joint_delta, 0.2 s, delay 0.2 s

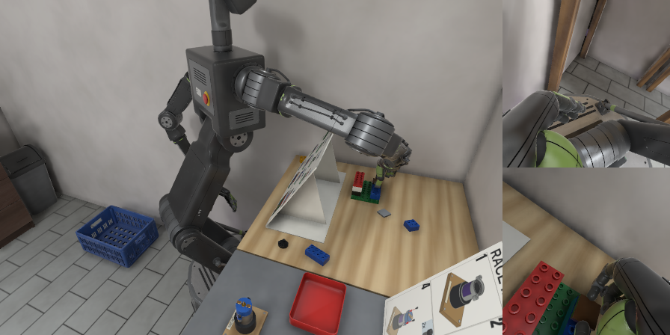R joints 67 69 -100 89 111 -28 -37, 457 -338 805, -7 6 -100, 77 64 -1, 16, tips 17 25 107, 17 67 107, 6 45 62, -10 42 56, -22 42 51. L joints -37 25 -28 68 130 -33 -81, -9 111 556, -35 -70 -63, -94 27 21, 96, tips 15 12 123, 21 -106 124, 4 -106 125, -12 -107 122, -28 -104 102. Torso joints 449. Base. Camera -365 -948 1464, 37 76 -53, 89 -46 -4

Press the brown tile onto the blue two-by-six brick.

R490494503491508504490485t500506497i501492496m500500500r500499500l500500500 L500500500501500501501500t500500500i500500500m500500500r500500500l500500500 B500500500
